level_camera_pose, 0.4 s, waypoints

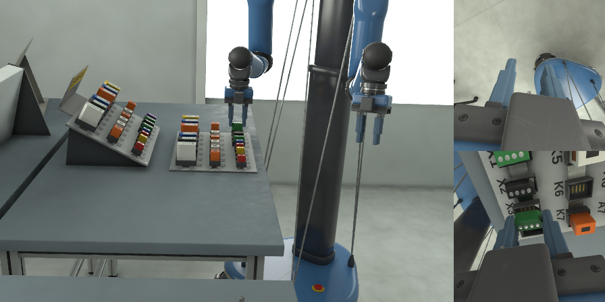R 55 526 1747, 0 100 0, -100 0 0, 35. L 399 445 1363, -3 98 -20, -84 8 54, 36. Base. Camera 588, 1 34 94, 100 -4 0
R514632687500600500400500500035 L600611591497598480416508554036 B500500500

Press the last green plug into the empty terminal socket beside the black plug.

R514634687500600500400500499000
